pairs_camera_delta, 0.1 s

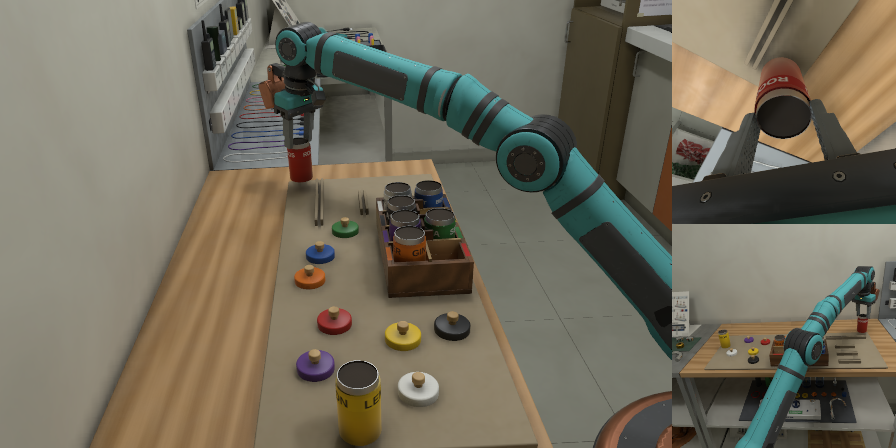R -89 -200 1417, -5 84 55, -69 36 -62, 50. Camera 1466, -5 -88 -47

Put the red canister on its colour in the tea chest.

position x=+15 y=-38 z=-52 grip=-10
